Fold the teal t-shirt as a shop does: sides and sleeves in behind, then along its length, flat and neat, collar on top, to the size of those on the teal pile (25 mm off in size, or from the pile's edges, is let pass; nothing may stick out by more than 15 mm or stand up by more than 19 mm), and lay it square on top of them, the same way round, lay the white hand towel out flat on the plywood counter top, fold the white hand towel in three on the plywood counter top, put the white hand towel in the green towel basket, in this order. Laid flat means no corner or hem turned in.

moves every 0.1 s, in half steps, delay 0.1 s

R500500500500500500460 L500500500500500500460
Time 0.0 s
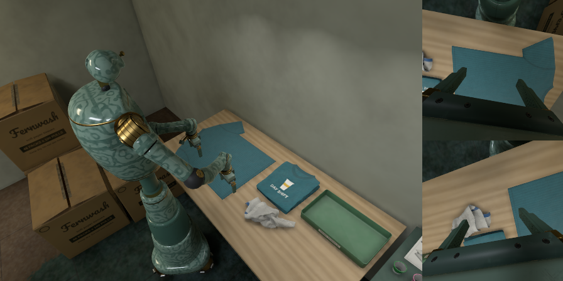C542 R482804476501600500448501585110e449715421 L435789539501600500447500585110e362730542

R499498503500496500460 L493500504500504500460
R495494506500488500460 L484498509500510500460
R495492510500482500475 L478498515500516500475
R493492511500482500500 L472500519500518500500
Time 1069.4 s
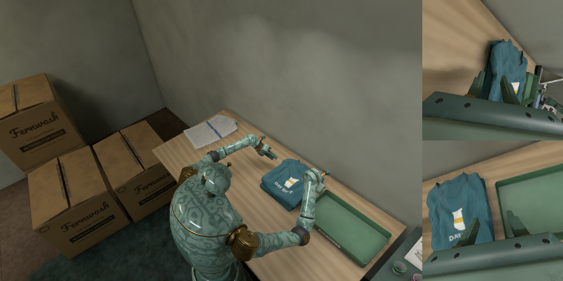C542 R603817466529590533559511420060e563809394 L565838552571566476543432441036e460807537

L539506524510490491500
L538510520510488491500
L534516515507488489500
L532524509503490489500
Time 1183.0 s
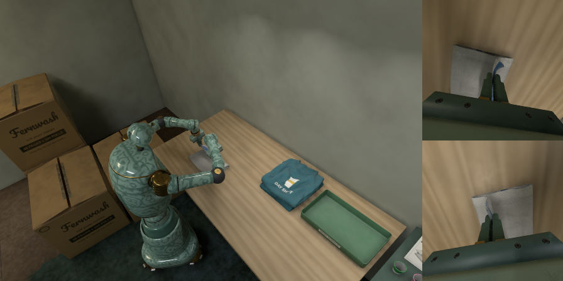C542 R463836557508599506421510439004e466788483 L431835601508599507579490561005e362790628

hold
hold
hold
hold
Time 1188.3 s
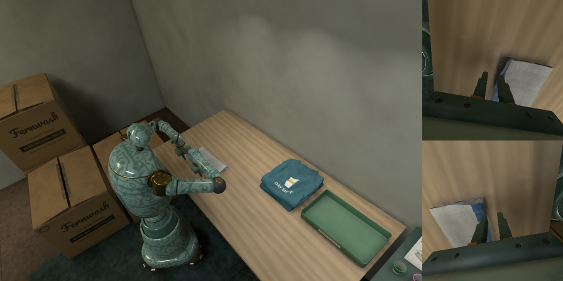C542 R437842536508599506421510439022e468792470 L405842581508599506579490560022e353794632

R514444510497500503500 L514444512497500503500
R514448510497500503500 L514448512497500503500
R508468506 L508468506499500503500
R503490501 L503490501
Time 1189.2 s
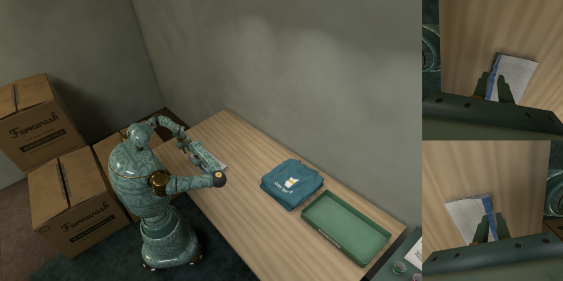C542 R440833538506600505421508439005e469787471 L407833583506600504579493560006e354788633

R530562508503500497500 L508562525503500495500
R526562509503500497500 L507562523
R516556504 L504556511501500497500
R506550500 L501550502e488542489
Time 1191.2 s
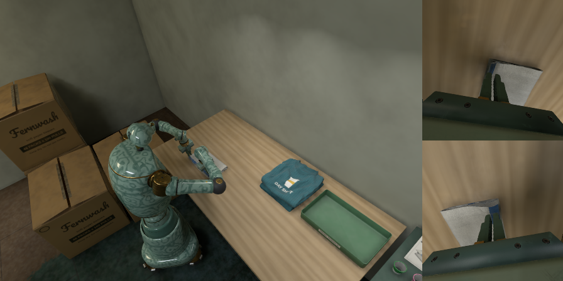C542 R446845540508599506421510439019e467795469 L409845588508599506579490560013e350797632

R480458496502502499540e504476507 L490458480502498499540
R479454494500502500514e505472511 L489454478502498499516
R480458496 L492456480
R482466497 L493466483
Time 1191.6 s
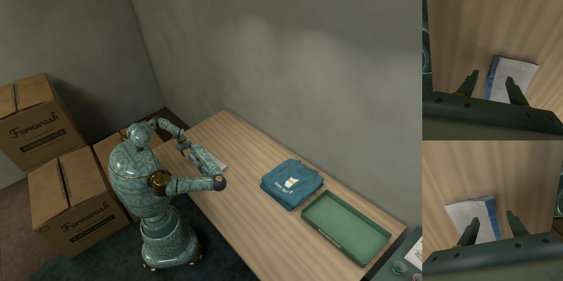C542 R441836539508599507421511440059e468788471 L407835583509599507579489561060e354789633

R489480497 L495480491
hold
hold
hold
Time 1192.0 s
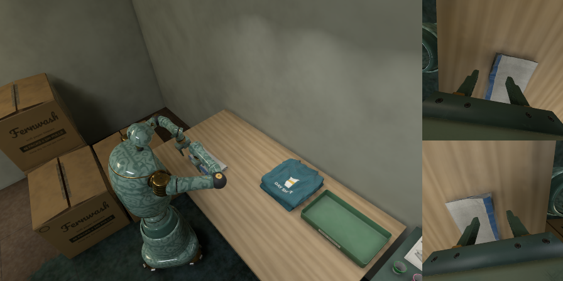C542 R440834539508599507421511440059e469786471 L407833582509599507579489561060e355787633

hold
hold
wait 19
R506508498498500501460 L500510506499500503460
R514520498498500501460 L503520516497500503460
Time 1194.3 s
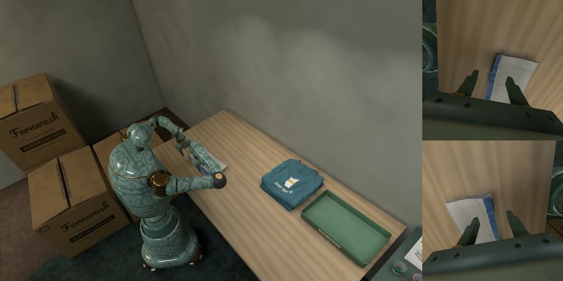C542 R441834539508599506421510440056e469787471 L407834583508599507579490561053e354788633

R520528498499500503460 L502528520497500503460
R523530499497498503475 L503532522499500503478
R522534497497498503500 L503536522497500505500e482536497
R518538498497500503500 L502538520497502505500
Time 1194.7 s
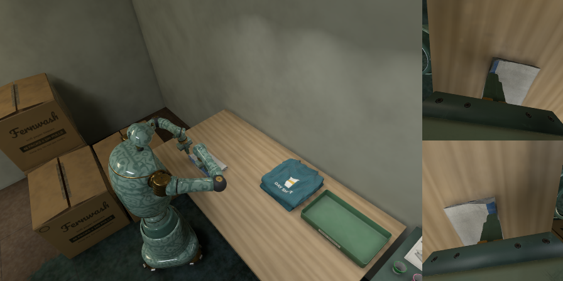C542 R446841538506600504421507439000e468792469 L408841588505600504579494561000e351794633

R512540498497500503500 L500540515497502503500
R506538498497500503500 L500538508497500503500
R504536499499500503500 L499536504
R500534500 L499534498
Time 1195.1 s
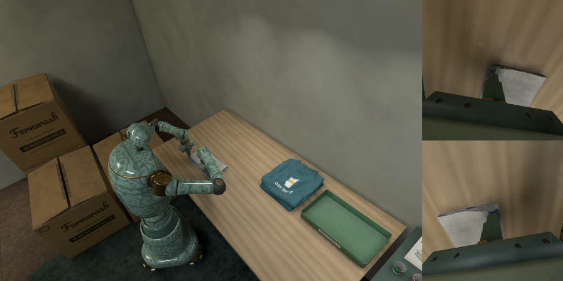C542 R448850538503600502421503439000e466797468 L408850590502600502579497561000e348800632

R500530500 L499530498
R499526498 L497528499
R497522499e492522496 L500522500
R498518501 L500516500
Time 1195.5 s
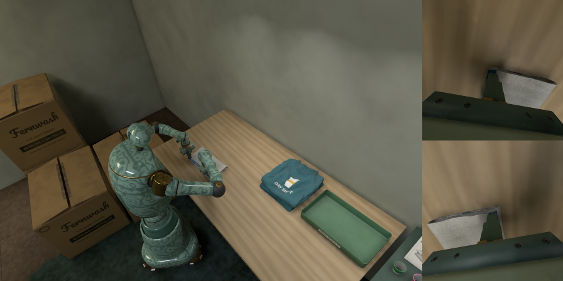C542 R448856538503600502421503439000e465802468 L408856590502600502579497561000e347804630

R500510500 L499508498
hold
hold
R486474517 L513476481
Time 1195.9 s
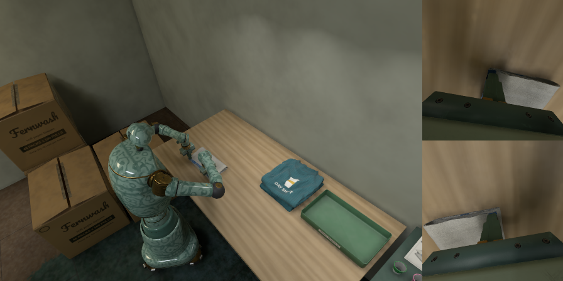C542 R448858538503600502421504439000e464803467 L408857590502600502579497561000e347805630

R475454533 L525456467
R480480525 L520480477
R492516507 L506516492
R498530501 L499530496499500498500
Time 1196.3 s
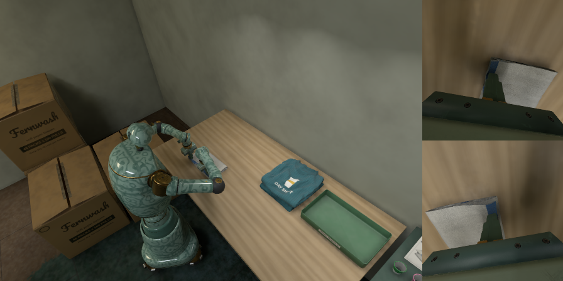C542 R444854543503600502421504439000e465801473 L412854586502600502579497561000e353803628

R500528500 L499528498
R500516500 L498516501
R499506498
L500504500
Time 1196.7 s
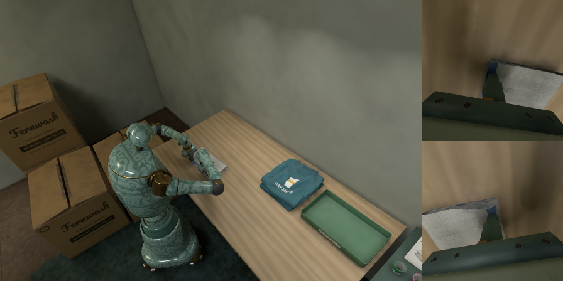C542 R444858543503600502421504439000e464803473 L412857585503600502579496561000e352806628

R500498500 L500500500
R499474498 L500474500
R499452498 L500452500
R500462500 L498462501
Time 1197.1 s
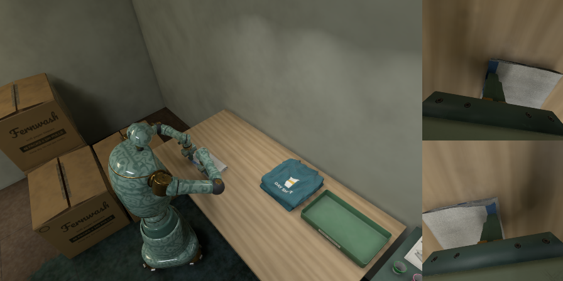C542 R444853543503600502421504439000e465800473 L412852585503600502579496561000e353802629

hold
R500498500 L500498500
hold
hold
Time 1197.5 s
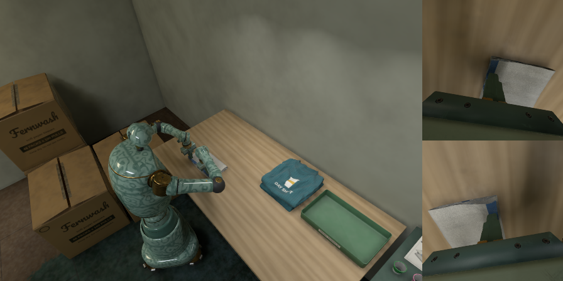C542 R444851543503600502421504439000e465799474 L412850586503600502579496561000e353801629

hold
R494480494502500499540 L494480495502500499540e501492504
R488458489503500497540 L487458491503500497540e502478508
R487444485505500494540 L484444488505500494540
R485438484505500494520 L482438489505500494520
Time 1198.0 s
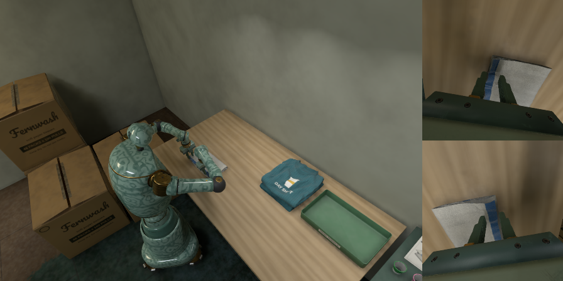C542 R443845541505600504421506439052e467793472 L410844584505600504579494561051e354796631

R485444486505502494500 L484442490505500496500
R488454489 L487454491503498497500
R494474494 L492474494
hold
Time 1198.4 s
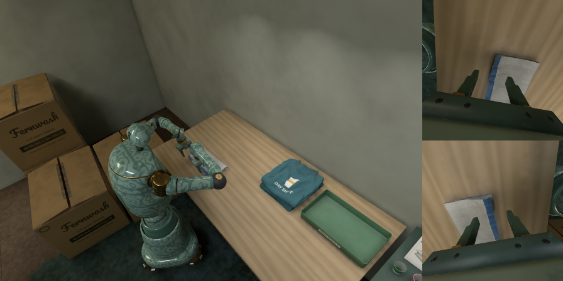C542 R440834539508599507421511440060e469786471 L407833582508599507579489561060e355788633

R500500500500500500500
Re498508501
hold
hold
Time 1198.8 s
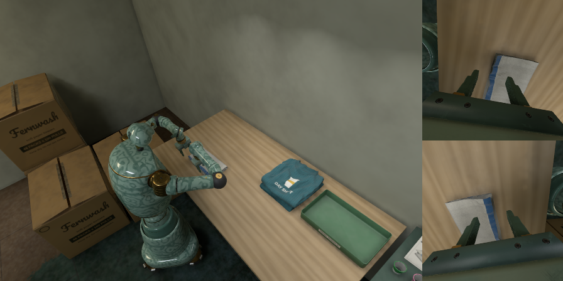C542 R440834539508599507421510440060e469787471 L407833582508599506579490561060e355787632

hold
hold
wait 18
R500510506501498497492 L506508500502502499492
R502522512 L515520500501502497500
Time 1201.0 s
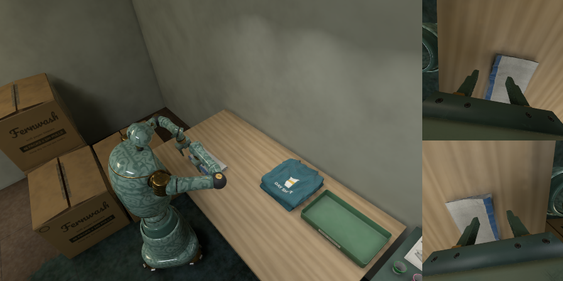C542 R440834539509599507421511440057e468787472 L407834582508599507579489560051e355788632

R502530518 L518530498501500497500
R502534520501500497500 L520534498501500497500
R502536518503500497500 L520538498501500497500e506540486
R501540516503500497500 L518540498503500497500
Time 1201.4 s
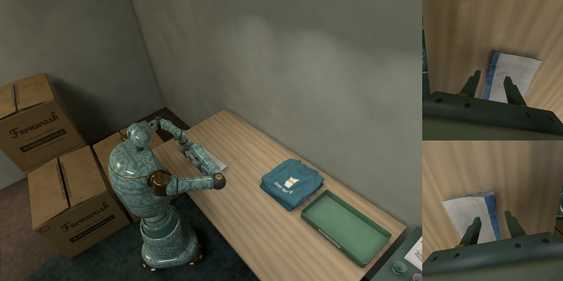C542 R441842544510599508421513439052e467793475 L412841582510599508579488560052e357795630

R502542514503500497500 L514540498503500495500
R501540510503500497500 L510538497503500495500
R499536504501500497500 L504538499
R498534501 L500536500
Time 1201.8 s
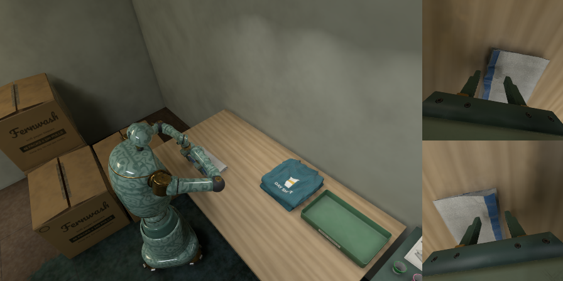C542 R441851546512599509422515440052e465800475 L414850582512599510579485560052e356802627

R497532499 L498530501
R499526498 L497526499
R499520498 L499522498
R500518500 L499518498
